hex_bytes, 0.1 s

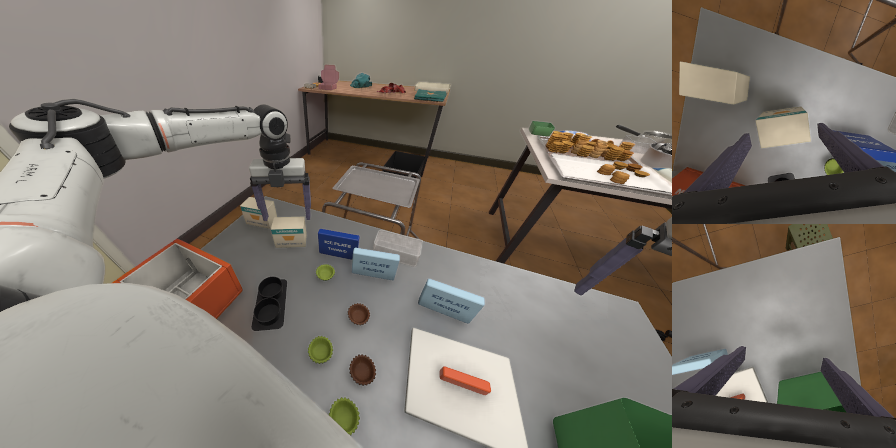R 480 340 172, 0 100 0, 69 0 -72, 128. L -144 412 511, 0 100 0, 100 0 4, 113. Base. Camera 522, 0 66 75, 100 0 0

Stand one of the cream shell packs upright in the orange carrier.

8008008008008008000007FF800890800800800289800800800
